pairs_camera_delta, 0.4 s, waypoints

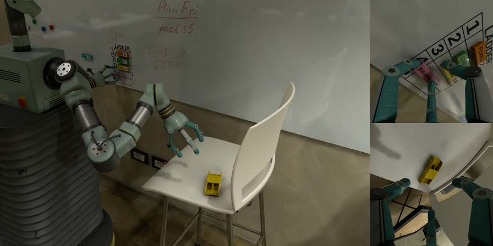R 26 91 1301, 55 81 23, 81 -45 -37, 95, tips 0 -56 146, 48 28 146, -48 28 146. L -419 -298 2102, 70 -45 56, -9 -83 -56, 52, tips 0 33 147, 31 -17 147, -30 -17 146. Base. Camera 1521, 0 -90 -44

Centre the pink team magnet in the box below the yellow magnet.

R: position x=+0 y=+0 z=+0 grip=+1 thumb thumb_x=+0 thumb_y=+0 thumb_z=+0 index index_x=+0 index_y=+0 index_z=+0 middle middle_x=+0 middle_y=+0 middle_z=+0 | L: position x=+27 y=+5 z=-17 rotation rx=+0.1 ry=+0.0 rz=-0.2 grip=-2 thumb thumb_x=+0 thumb_y=+0 thumb_z=+0 index index_x=-4 index_y=+1 index_z=-1 middle middle_x=+0 middle_y=-2 middle_z=+1 | base forward=+0 left=+0 turn_left=+0.0
